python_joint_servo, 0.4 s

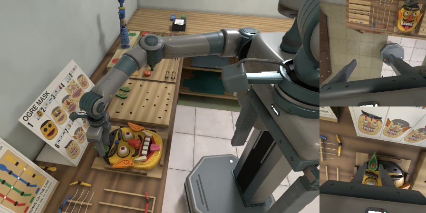R joints 91 1 -106 55 -80 77 -112, 728 33 33, 0 0 -100, -25 -97 0, 46. L joints 7 130 20 107 137 -99 27, 377 436 468, 0 0 -100, 0 -100 0, 128. Torso joints 671. Base. Camera 564 604 795, -9 -73 -68, -99 11 2
right.servo_j([1.587, 0.009, -1.856, 0.952, -1.391, 1.346, -1.963])
right.gripper.move(0.046)
left.servo_j([0.114, 2.270, 0.356, 1.872, 2.389, -1.735, 0.465])
left.gripper.move(0.128)
torso.move(0.671)
base.move(0.000, 0.000, 0.000)

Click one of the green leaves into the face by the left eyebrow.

right.servo_j([1.602, 0.017, -1.851, 0.981, -1.387, 1.354, -1.945])
